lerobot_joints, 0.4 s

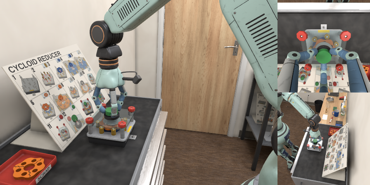R joints 20 21 97 2 57 -81, 465 -170 1059, -1 0 -100, 49 87 -1, 40, tips 0 -27 146, 24 13 146, -25 15 145. Torso joints 304. Base. Camera 222 431 1380, 22 -90 -37, -97 -24 0
{"j1.pos": 20.0, "j2.pos": 21.3, "j3.pos": 96.8, "j4.pos": 1.9, "j5.pos": 57.0, "j6.pos": -81.5, "grip.pos": 28, "thumb_x.pos": 0.0, "thumb_y.pos": -27.3, "thumb_z.pos": 145.5, "index_x.pos": 23.5, "index_y.pos": 13.3, "index_z.pos": 145.7, "middle_x.pos": -25.2, "middle_y.pos": 14.6, "middle_z.pos": 145.5, "t1.pos": 303.7, "forward.pos": 0.0, "left.pos": 0.0, "turn_left.pos": 0.0}

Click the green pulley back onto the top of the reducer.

{"j1.pos": 20.0, "j2.pos": 20.7, "j3.pos": 96.2, "j4.pos": 1.8, "j5.pos": 58.2, "j6.pos": -81.4, "grip.pos": 33, "thumb_x.pos": 0.0, "thumb_y.pos": -31.0, "thumb_z.pos": 146.6, "index_x.pos": 26.9, "index_y.pos": 15.9, "index_z.pos": 146.3, "middle_x.pos": -27.3, "middle_y.pos": 15.9, "middle_z.pos": 146.5, "t1.pos": 303.7, "forward.pos": 0.0, "left.pos": 0.0, "turn_left.pos": 0.0}
